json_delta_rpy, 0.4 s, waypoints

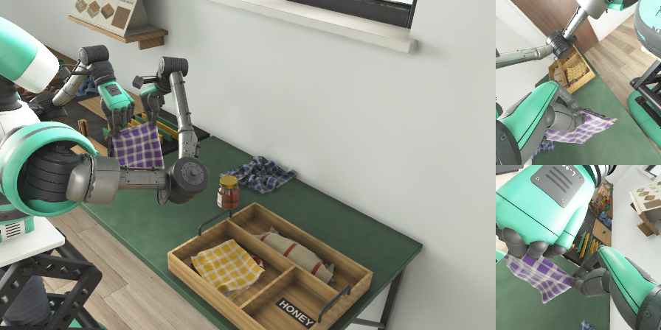R 452 25 281, 0 0 -100, 4 100 0, 0, tips 16 37 125, 18 51 125, 6 45 63, -10 43 56, -22 42 51. L 330 25 283, -1 0 -100, 0 100 0, 0, tips 16 -38 125, 18 -52 126, 6 -45 63, -10 -43 56, -22 -42 51. Base. Camera -243 -1031 888, 62 58 -52, 70 -71 5

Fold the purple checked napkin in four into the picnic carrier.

{"right": {"position": {"x": 0.0, "y": -2.0, "z": 0.1}, "rotation": {"roll": 0.1, "pitch": 0.0, "yaw": 0.0}, "thumb": {"thumb_x": 1.3, "thumb_y": 20.6, "thumb_z": -7.9}, "index": {"index_x": 3.1, "index_y": -18.4, "index_z": -8.6}, "middle": {"middle_x": 0.0, "middle_y": 0.0, "middle_z": -0.1}, "ring": {"ring_x": -0.4, "ring_y": -0.4, "ring_z": 0.0}, "little": {"little_x": 0.7, "little_y": -0.8, "little_z": 0.7}}, "left": {"position": {"x": 0.0, "y": -2.0, "z": 0.1}, "rotation": {"roll": 0.1, "pitch": 0.0, "yaw": 0.0}, "thumb": {"thumb_x": 0.9, "thumb_y": -18.5, "thumb_z": -6.8}, "index": {"index_x": 1.5, "index_y": 19.2, "index_z": -8.3}, "middle": {"middle_x": 0.0, "middle_y": 0.0, "middle_z": -0.1}, "ring": {"ring_x": -0.1, "ring_y": -0.3, "ring_z": -0.1}, "little": {"little_x": 0.4, "little_y": 0.0, "little_z": 0.0}}, "base": {"forward": 0.0, "left": -52.2, "turn_left": 0.0}}
